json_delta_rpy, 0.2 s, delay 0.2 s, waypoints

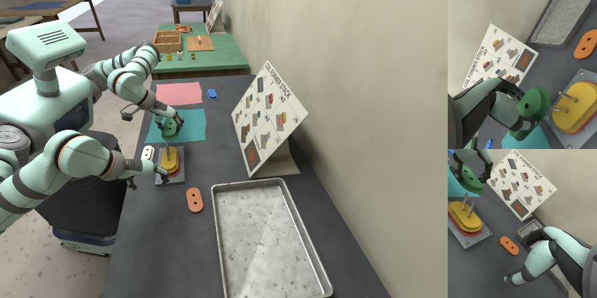R 601 -267 951, -5 12 -99, 87 49 2, 64, tips 13 1 104, 18 77 106, 3 78 105. L 573 -25 948, -5 19 -98, -97 -24 0, 40, tips 12 -12 104, 17 -65 106, 3 -64 105. Base. Camera 855 -592 1403, -12 73 -67, 99 16 0

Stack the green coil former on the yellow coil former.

{"right": {"position": {"x": -0.3, "y": 1.1, "z": 0.5}, "rotation": {"roll": -0.1, "pitch": 0.0, "yaw": 0.0}, "thumb": {"thumb_x": 0.3, "thumb_y": -0.7, "thumb_z": -0.1}, "index": {"index_x": -0.1, "index_y": 0.7, "index_z": -0.1}, "middle": {"middle_x": 0.0, "middle_y": -0.2, "middle_z": 0.0}}, "left": {"position": {"x": 0.2, "y": 2.0, "z": 0.8}, "rotation": {"roll": 0.0, "pitch": 0.2, "yaw": -0.9}, "grip": 0.32, "thumb": {"thumb_x": 2.5, "thumb_y": -28.4, "thumb_z": -7.1}, "index": {"index_x": 0.3, "index_y": 18.2, "index_z": -4.5}, "middle": {"middle_x": 0.4, "middle_y": 8.1, "middle_z": -2.3}}, "base": {"forward": -0.9, "left": -72.5, "turn_left": 2.8}}
